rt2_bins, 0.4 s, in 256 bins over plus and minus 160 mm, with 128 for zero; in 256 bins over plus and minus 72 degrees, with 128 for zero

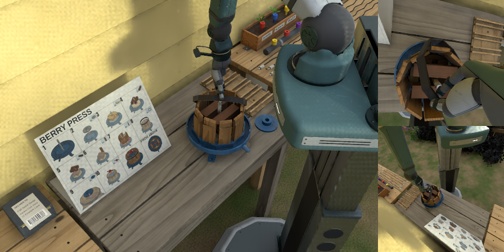R 270 -249 223, -20 72 -67, 6 -67 -74, 0, tips 16 41 123, 19 54 126, 6 44 67. Base. Camera 323 768 1153, 4 -68 -73, -100 -5 -1

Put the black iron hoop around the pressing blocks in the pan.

0 128 127 151 130 128 132 254 128 128 129 128 127 128 128 129 126 128 128 128
